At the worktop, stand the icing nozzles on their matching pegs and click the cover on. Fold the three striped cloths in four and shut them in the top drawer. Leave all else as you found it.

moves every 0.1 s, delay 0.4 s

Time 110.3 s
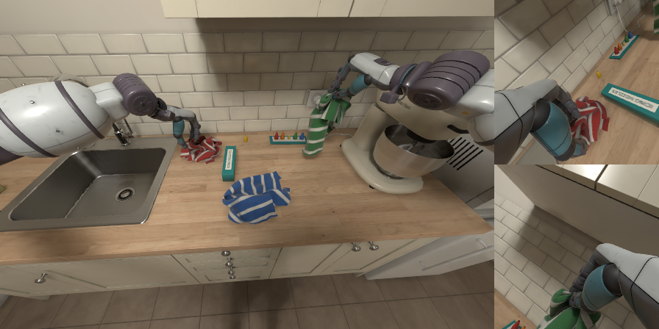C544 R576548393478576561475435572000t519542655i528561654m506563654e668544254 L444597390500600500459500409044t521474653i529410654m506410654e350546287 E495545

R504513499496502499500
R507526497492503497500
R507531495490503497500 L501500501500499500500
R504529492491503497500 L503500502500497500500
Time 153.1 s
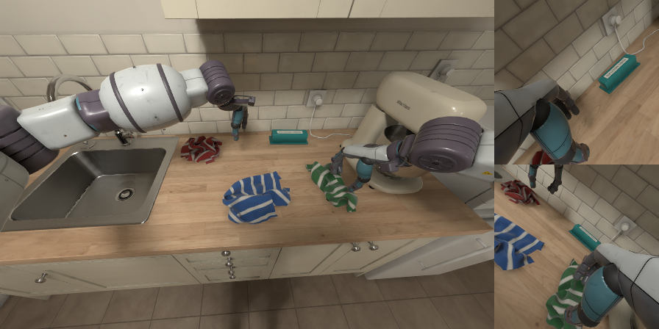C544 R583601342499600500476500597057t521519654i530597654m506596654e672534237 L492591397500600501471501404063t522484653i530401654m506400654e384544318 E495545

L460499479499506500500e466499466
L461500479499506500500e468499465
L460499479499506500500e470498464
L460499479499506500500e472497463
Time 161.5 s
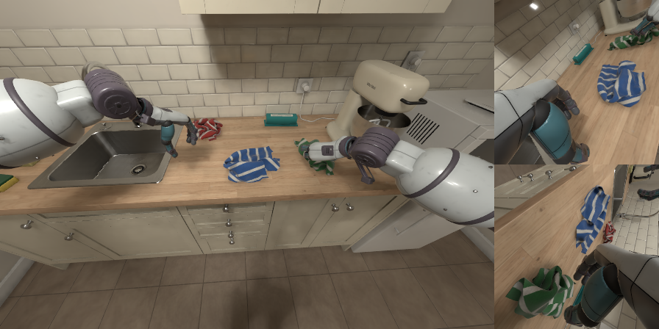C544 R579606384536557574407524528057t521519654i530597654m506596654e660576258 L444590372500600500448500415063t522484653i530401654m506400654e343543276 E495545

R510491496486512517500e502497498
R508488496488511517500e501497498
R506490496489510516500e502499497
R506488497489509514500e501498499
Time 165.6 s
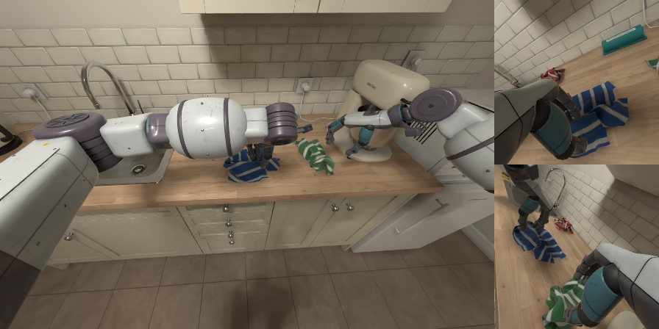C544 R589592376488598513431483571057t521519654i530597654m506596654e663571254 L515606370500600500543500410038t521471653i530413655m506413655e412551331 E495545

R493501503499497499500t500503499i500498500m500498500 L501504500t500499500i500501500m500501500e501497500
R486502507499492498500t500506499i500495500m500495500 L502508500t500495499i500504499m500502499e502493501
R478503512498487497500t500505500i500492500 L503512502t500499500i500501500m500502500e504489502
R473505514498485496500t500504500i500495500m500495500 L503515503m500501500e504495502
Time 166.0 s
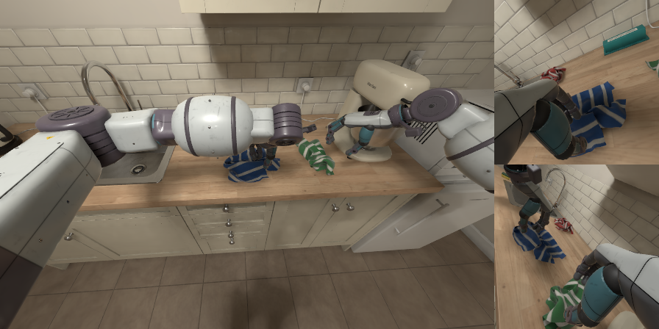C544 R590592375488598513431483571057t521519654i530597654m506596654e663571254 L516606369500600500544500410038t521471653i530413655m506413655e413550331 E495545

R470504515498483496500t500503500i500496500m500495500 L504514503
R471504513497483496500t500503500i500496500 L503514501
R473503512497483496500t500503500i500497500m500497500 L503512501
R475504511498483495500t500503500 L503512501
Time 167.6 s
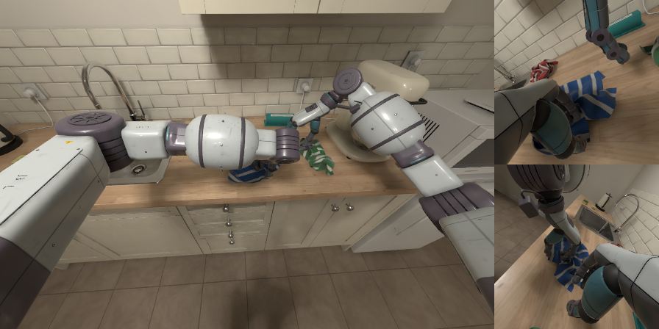C544 R554601392500600499400500504035t521530653i530586654m506586655e627587303 L519624371500600500544500410035t521470653i530414655m506414655e417554332 E495545

R487507504501491500500 L500505500
R488508503500491500500 L500506500499500500500
R491508503500492500500 L500507500
R492506503500494500500
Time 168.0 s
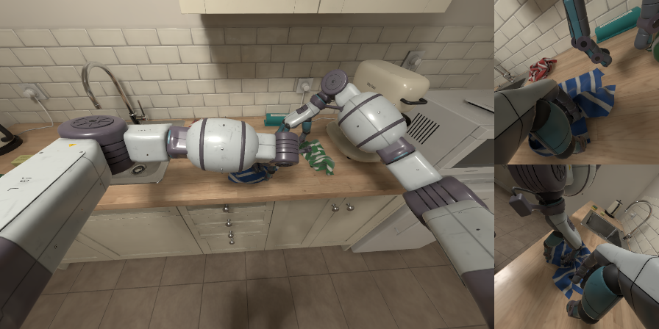C544 R549603394500600499400499493035t521530653i530586654m506586655e622587307 L519626371500600500544500410035t521470653i530414655m506414654e417556331 E495545

R495505503500495500500 L500508499m500499501
R496503502500496500500
R498502501
Lm500498501
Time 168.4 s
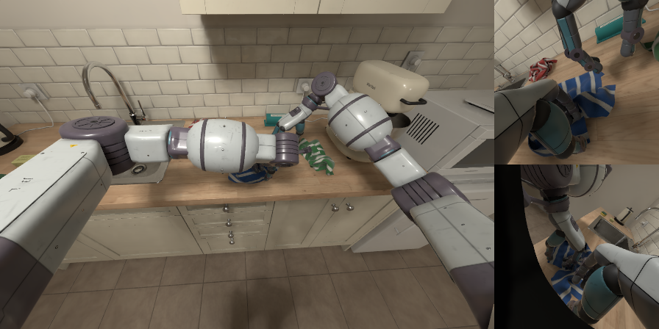C544 R544607395500600500402500480035t521530653i530586654m506586655e616588312 L519626371500600501544501410035t521470653i530415654m506415654e418556332 E495545

hold
hold
hold
hold
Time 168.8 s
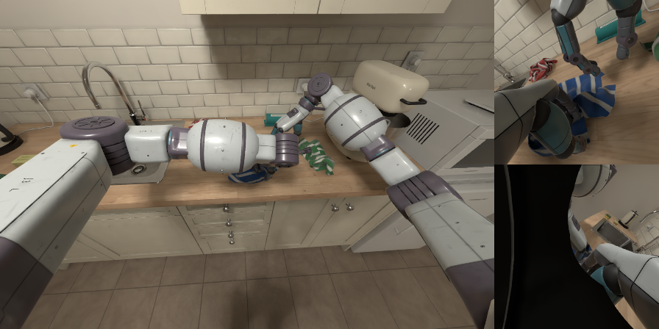C544 R543607395500600500403500477035t521530653i530586654m506586655e615588313 L519626371500600501544501410035t521470653i530415654m506415654e418556332 E495545

R501500503
Lm500498502
R500501502
Li501499500
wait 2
L500507500
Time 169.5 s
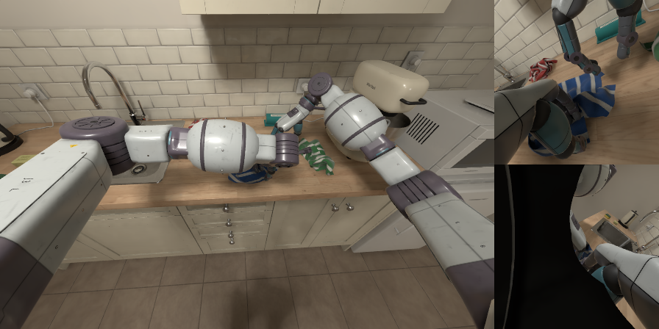C544 R543607396500600500403500477035t521530653i530586654m506586655e615588313 L519626371500600501544501410035t521470653i530415654m506415654e418556332 E495545

L501506500i500499501
L501504500m500497502
hold
L500504500
Li500499500
hold
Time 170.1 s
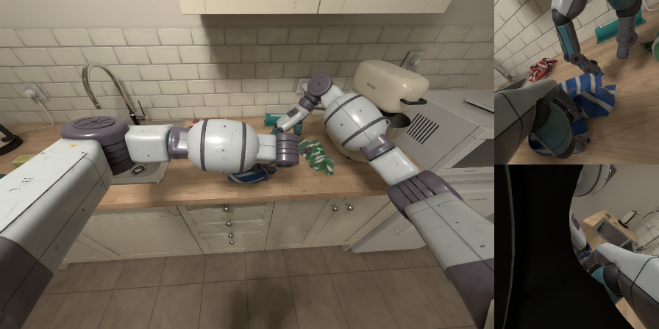C544 R543607396500600500403500477035t521530653i530586654m506586655e615588313 L519626371499600501544501410035t521470653i530414655m506415654e418556332 E495545

Li499500500
Lt500498500i500503500m500502500
Lt500495500i500506500m500506500
Li500506500
Lt500496500i500506500m500506500
Lt500496500i500506500m500505500
Li500506500m500505500
Lt500496500i500507500m500505500
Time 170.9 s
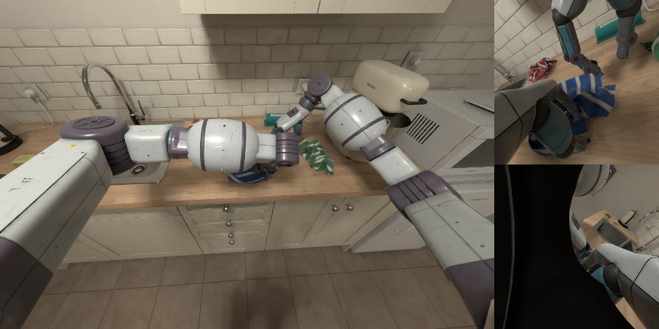C544 R543607396500600500403500477035t521530653i530586654m506586655e615588313 L519626371500600500544501410029t521467653i530417655m506418655e418556332 E495545

Lt500496500i500507499m500505500
Lt500495500i500507499m500505500
Lt500495500i500506500m500505500
Lt500495500i500505500m500504500
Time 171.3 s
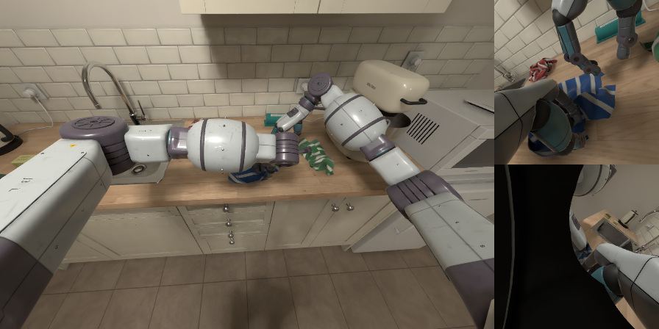C544 R543607396500600500403500477035t521530653i530586654m506586655e615588313 L519626371500600500544500410020t521463653i530423655m506423654e418556332 E495545

Lt500495500i500505500m500504500
Lt500495500i500506500m500504500
Lt500494500i500506500m500504501
Lt500494500i500506499m500504501
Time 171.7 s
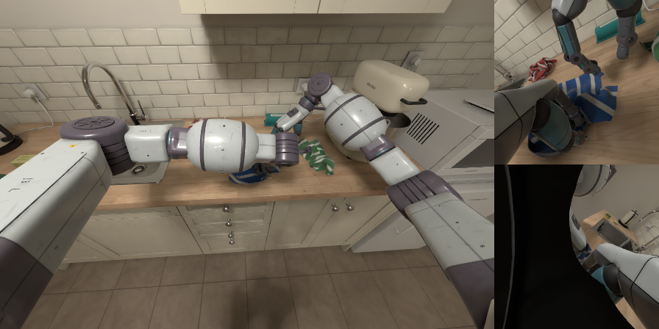C544 R543607396500600500403500477035t521530653i530586654m506586655e615588313 L519626371500600500544500410007t521458653i530431655m506430654e417556331 E495545

Lt500493500m500505500
Lt501491497i500507497m500502498
Lt503477491i499514494m500507496
Lt504465485i498521490m501511494
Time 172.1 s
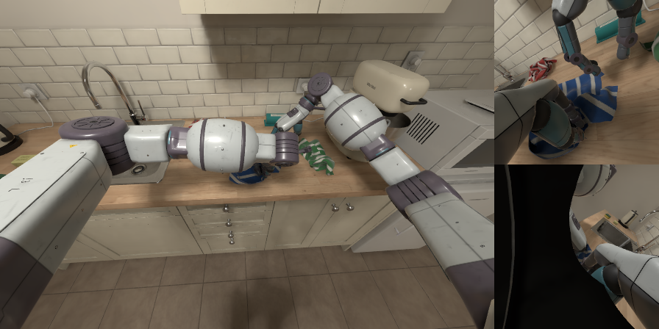C544 R543607396500600500403500477035t521530653i530586654m506586655e615588313 L519626371500600500544500410000t521454654i530436655m506435655e417556332 E495545

Lt505462482i498522489m501512494
Lt506462483
hold
hold
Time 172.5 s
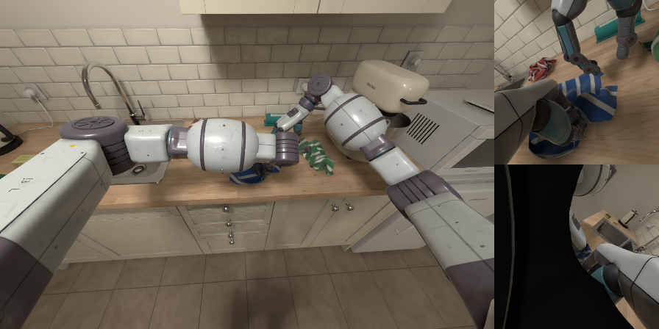C544 R543607396500600500403500477035t521530653i530586654m506586655e614588313 L519626371500600500544500410000t520452654i530441653m506437654e417556332 E495545

R502500500500504500500 L499500500
R505499500500508500500 L499496500
R508498499500513500500 L500491500e499492501
R510496498500516500500 L501487500e500489502
R511496498500517500500 L501485500
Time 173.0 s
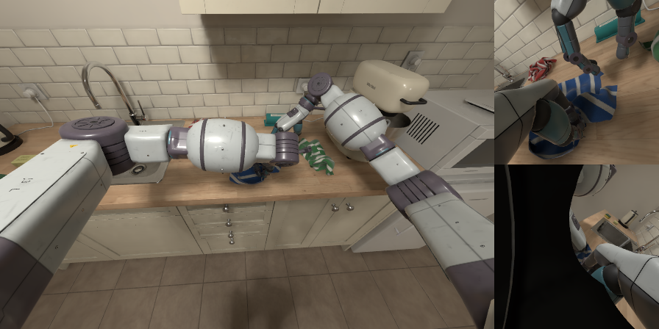C544 R543607396500600500403500477035t521530653i530586654m506586655e615588312 L519626371500600500544500410000t520451654i530441654m506437654e417556331 E495545

R511497498500517500500 L500486500
R511497499500517500500 L499486500500502500500
R511498498500517500500 L499487500500504500500
R511498498500515500500 L497488499500508500500
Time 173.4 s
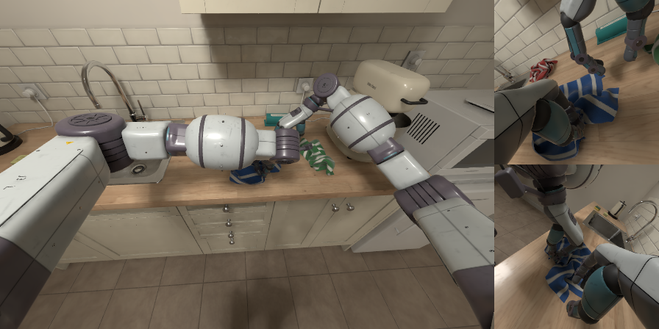C544 R547606395500600500400500497035t521530653i530586654m506586655e621589307 L519622371500600500544500410000t520451654i530441654m505437654e417553332 E495545

R512497498500514500500 L494487497500512500500
R512496498500514500500 L489487495500515500500e475486493
R511497497500514500500e517496486 L486488494500515500500e472485491
R511498497500513500500 L485489494500514500500
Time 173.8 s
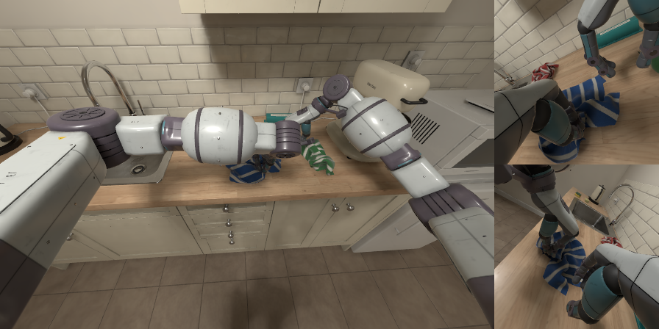C544 R551605394500600500402500519035t521530653i530586654m506586655e626589302 L519617370500600500541500409000t520451654i530441654m505437654e416550332 E495545

R511497498501511500500 L486491494500512500500
R509498498501508500500 L488493495500510500500
R506499499500506500500 L491495496499507500500
hold
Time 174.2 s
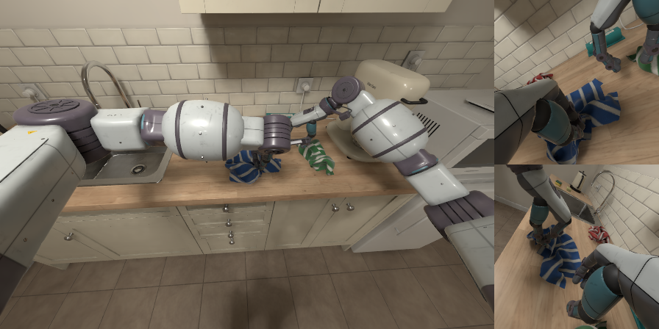C544 R556603393500600499409500541035t521530653i530586654m506586655e634588295 L514611368500600500520500402000t520451654i530441654m505437654e404544328 E495545

R501500500500501500500 L499500500500501499500
hold
L500500500
hold
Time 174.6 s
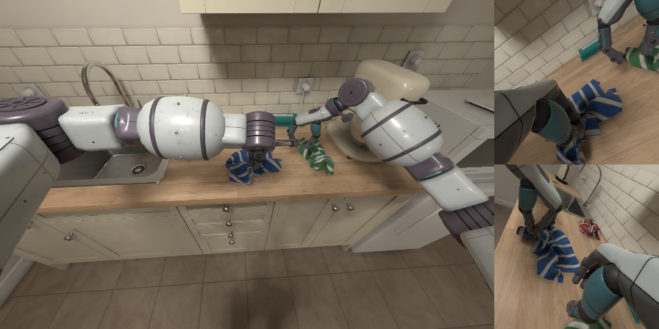C544 R560602393500600500414500551035t521530653i530586654m506586655e637587292 L510608367499600500507500400000t520451654i530441654m505437654e397542326 E495545

hold
hold
R499501499
hold
